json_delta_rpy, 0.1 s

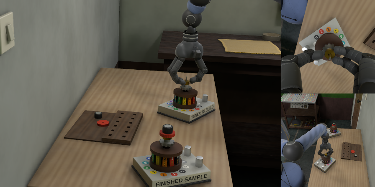R 642 -196 133, 0 0 -100, 95 30 0, 23, tips 0 -22 158, 15 23 161, -15 22 160. Base. Camera 789 1602 718, 2 -94 -33, -100 -3 4

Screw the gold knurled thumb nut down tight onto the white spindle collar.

{"arm": {"position": {"x": -0.1, "y": -0.3, "z": -0.5}, "rotation": {"roll": 0.0, "pitch": 0.0, "yaw": 10.2}}}
